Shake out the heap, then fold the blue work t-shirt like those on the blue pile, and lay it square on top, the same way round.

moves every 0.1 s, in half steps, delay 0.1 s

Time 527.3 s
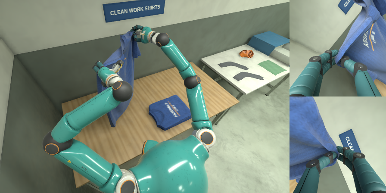C550 R484598468432516571518409538000t500491646i512503647m488504648e574637398 L452598377445521580557580518000t500506646i512495647m488496647e428621300

R484502525 L511502513
L506496506
R498498500
L500500498500498500500
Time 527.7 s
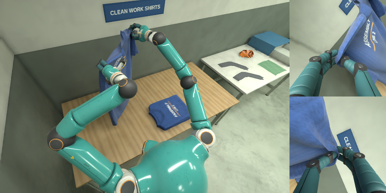C550 R482598471433515572518408536000t500491646i512503647m488504648e570637397 L454598379444521580557580519000t500506646i512495647m488496647e429621302

hold
hold
L500500500
hold
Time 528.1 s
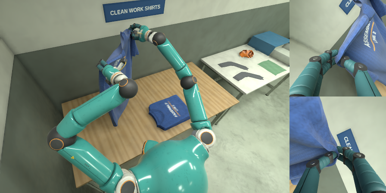C550 R482599471433515572518408536000t500491646i512503647m488504648e571637397 L454598379443521579557580520000t500506646i512495647m488496647e429621302

hold
hold
hold
hold
